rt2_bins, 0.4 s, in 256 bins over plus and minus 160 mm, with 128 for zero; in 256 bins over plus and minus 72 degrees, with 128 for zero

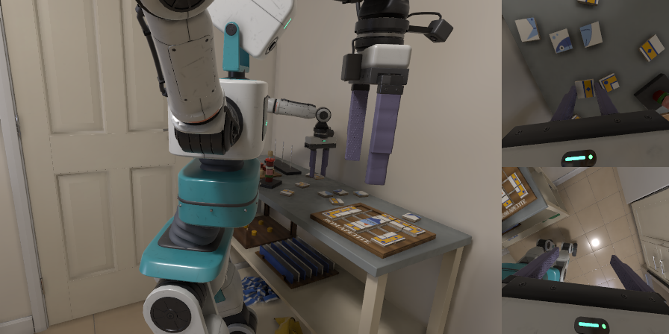R 312 -311 318, 0 0 -100, 0 -100 0, 128. L 365 555 55, 1 1 -100, -91 -42 -1, 44. Base. Camera 177 -799 433, -8 96 -26, 100 9 4

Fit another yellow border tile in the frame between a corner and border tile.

0 128 128 128 128 128 128 0 136 46 131 127 128 133 179 128 128 128
